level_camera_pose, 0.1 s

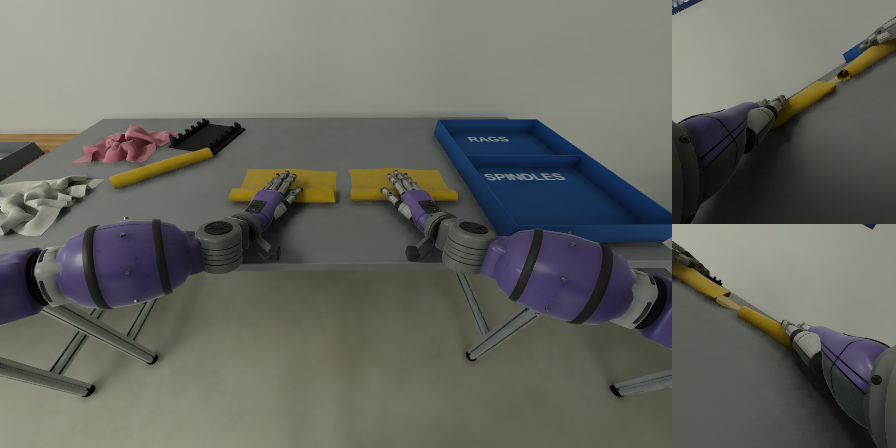R 154 417 433, -17 84 51, -14 -54 83, 30, tips 56 103 75, 27 144 96, 4 154 102, -18 143 100. L -126 417 433, 18 84 51, -15 54 -83, 29, tips 55 -104 74, 27 -144 96, 4 -153 102, -18 -143 100. Base. Head 0 46. Camera 1239, 0 72 70, 100 0 0
R538604358483584551486446583030t500500500i500500500m500500500r500500500 L468604358518584551485554417029t500500500i500500500m500500500r500500500 B500500500 E500500

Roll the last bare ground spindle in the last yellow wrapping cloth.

R538606358482585550486447584031t499500500r500501497 L468606358518585550486553416030t500501502r499497494 E500499
